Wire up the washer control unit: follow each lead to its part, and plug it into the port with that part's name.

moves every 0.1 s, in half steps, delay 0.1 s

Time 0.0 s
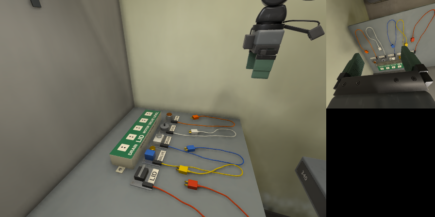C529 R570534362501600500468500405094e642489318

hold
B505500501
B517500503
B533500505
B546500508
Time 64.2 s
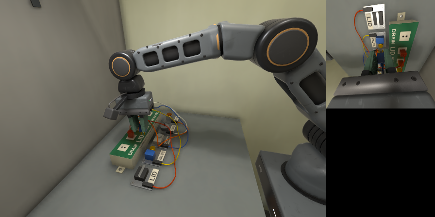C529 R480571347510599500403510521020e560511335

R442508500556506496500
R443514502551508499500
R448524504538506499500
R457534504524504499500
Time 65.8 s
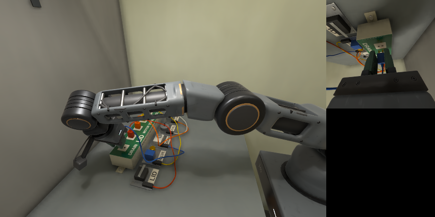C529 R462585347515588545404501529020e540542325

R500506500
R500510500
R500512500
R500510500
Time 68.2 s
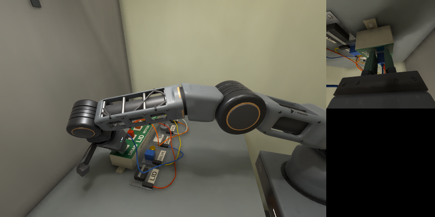C529 R462591347514588545404500529020e540541325

hold
hold
R501500502500500500513
R501502502
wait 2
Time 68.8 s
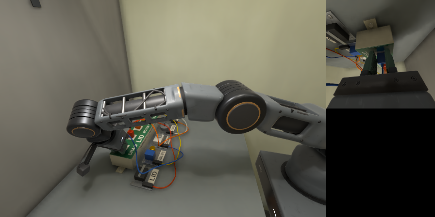C529 R462591347514588545404500529032e540541325

hold
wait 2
R499490498
R499474494499498498500
R499444489496492496500
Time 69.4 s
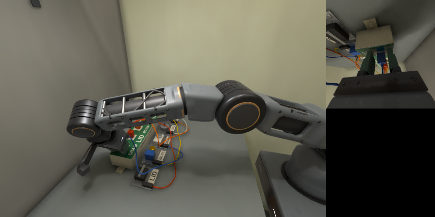C529 R462591347514588545404500529033e540541325

R502420486492480493500
R505424488487462488500
R509442491481446485500
R512454492479438486500
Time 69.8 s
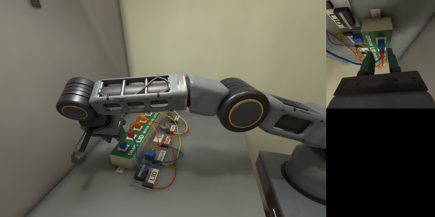C529 R463576344511591541401509508033e542535325

R514456493479436490500
R517456494481436494500
R517454494481434498500
R522454491484434504500
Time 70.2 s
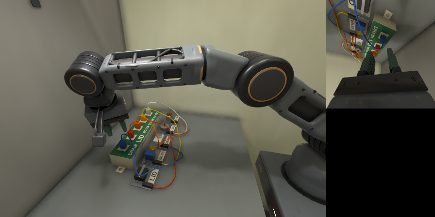C529 R466566343501595530409513460033e552520327

R527456491487434506500
R531462491490434507500
R534470492492440506500
R539476489496450506500
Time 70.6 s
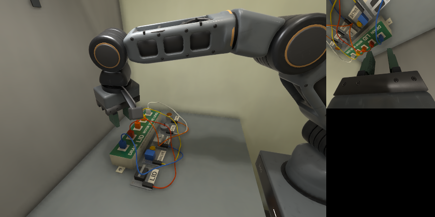C529 R472558341485597517438504421033e566506328

R537482488498464505500
R527488491499480503500
R516494496
hold
